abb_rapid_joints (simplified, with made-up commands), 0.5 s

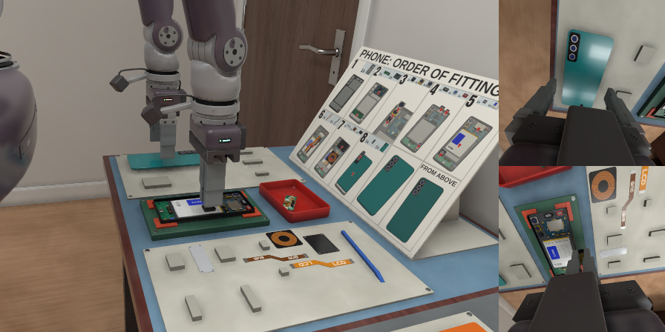R joints -20 36 9 117 -2 18 22, 391 -71 59, 1 -1 -100, 0 -100 1, 9. L joints 4 27 26 114 0 13 -4, 374 213 43, 0 0 -100, 1 -100 0, 94. Torso joints 695. Base. Camera 194 -640 362, 38 84 -38, 92 -38 8
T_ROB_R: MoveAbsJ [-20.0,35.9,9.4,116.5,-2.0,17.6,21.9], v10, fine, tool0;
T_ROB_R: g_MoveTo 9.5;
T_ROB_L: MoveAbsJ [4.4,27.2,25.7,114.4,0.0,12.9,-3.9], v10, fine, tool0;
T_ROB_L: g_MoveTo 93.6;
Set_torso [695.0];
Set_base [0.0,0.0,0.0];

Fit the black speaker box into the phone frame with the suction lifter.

T_ROB_R: MoveAbsJ [-34.2,34.9,11.5,118.8,-0.6,14.5,34.7], v200, fine, tool0;
T_ROB_R: g_MoveTo 0.2;
T_ROB_L: MoveAbsJ [4.4,27.2,25.6,114.3,0.0,12.9,-3.9], v10, fine, tool0;
T_ROB_L: g_MoveTo 94.0;
Set_base [-0.1,0.0,0.0];
